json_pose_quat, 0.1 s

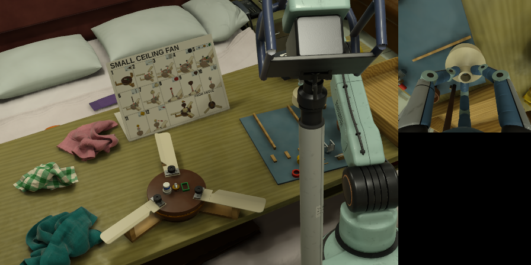R 604 -241 125, 0 -1 -100, 52 -86 0, 25, tips 0 -18 146, 19 11 146, -18 10 146. Base. Camera -707 728 1290, 70 -28 -65, -42 -91 -6
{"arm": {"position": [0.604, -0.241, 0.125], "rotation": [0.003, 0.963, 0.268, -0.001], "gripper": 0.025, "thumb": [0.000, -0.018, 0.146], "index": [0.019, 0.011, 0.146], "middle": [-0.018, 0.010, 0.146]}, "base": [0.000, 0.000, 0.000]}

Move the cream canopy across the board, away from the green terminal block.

{"arm": {"position": [0.613, -0.184, 0.122], "rotation": [0.002, 0.963, 0.269, -0.002], "gripper": 0.009, "thumb": [0.000, -0.008, 0.141], "index": [0.006, 0.004, 0.140], "middle": [-0.005, 0.003, 0.139]}}
